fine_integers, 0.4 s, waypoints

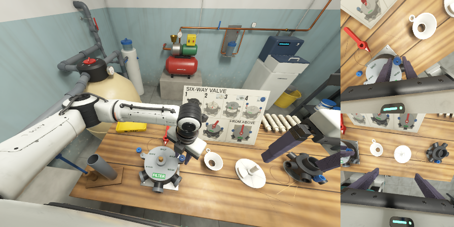R 320 -299 279, 0 0 -100, 0 -100 0, 128. L 357 -7 104, 0 0 -100, -50 -86 0, 37. Base. Head 9 46. Camera 150 13 588, 69 11 -72, 16 -99 0
31975,-29940,27944,-31412,4,-4,12800,35665,-683,10433,30320,-8169,-46,3662,0,0,0,1561,8043

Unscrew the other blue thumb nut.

31970,-29922,27949,-31412,2,-4,12800,35628,-678,10419,24015,-20137,11,3662,-7,22,1,1564,8042
